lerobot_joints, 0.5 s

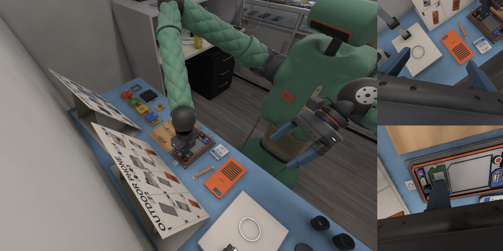R joints -48 143 44 117 114 -62 148, 682 -175 852, 0 0 -100, -100 -5 0, 0. L joints 103 53 -69 142 -100 85 -139, 553 115 1066, 62 -27 -73, -65 -70 -29, 110. Torso joints 459. Base. Camera 914 156 1483, -40 -52 -75, -77 64 -4
{"right_j1.pos": -48.2, "right_j2.pos": 143.1, "right_j3.pos": 43.9, "right_j4.pos": 116.6, "right_j5.pos": 113.7, "right_j6.pos": -61.8, "right_j7.pos": 147.5, "right_grip.pos": 0, "left_j1.pos": 102.9, "left_j2.pos": 53.4, "left_j3.pos": -69.4, "left_j4.pos": 142.0, "left_j5.pos": -100.4, "left_j6.pos": 85.4, "left_j7.pos": -139.1, "left_grip.pos": 100, "t1.pos": 459.4, "forward.pos": 0.0, "left.pos": 0.0, "turn_left.pos": 0.0}

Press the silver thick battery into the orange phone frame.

{"right_j1.pos": -47.3, "right_j2.pos": 142.7, "right_j3.pos": 45.4, "right_j4.pos": 117.3, "right_j5.pos": 114.7, "right_j6.pos": -63.6, "right_j7.pos": 143.5, "right_grip.pos": 14, "left_j1.pos": 103.0, "left_j2.pos": 53.4, "left_j3.pos": -69.4, "left_j4.pos": 142.0, "left_j5.pos": -100.3, "left_j6.pos": 85.4, "left_j7.pos": -139.1, "left_grip.pos": 100, "t1.pos": 459.0, "forward.pos": 0.0, "left.pos": 0.0, "turn_left.pos": 0.0}
